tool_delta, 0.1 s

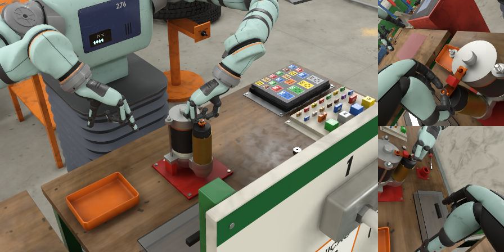R -176 535 724, 0 100 0, 98 0 -20, 60, tips 13 -11 103, 13 88 104, 5 37 63. L 12 608 827, 0 100 0, 92 0 39, 7, tips 14 -26 90, 15 -54 92, 6 -37 62. Base. Camera 795, -2 60 80, 100 3 0

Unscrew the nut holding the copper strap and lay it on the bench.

R499499500500500500499t500500500i500501500m500500500 L501497500500500527495t500496500i500506499m500500500 B500500500
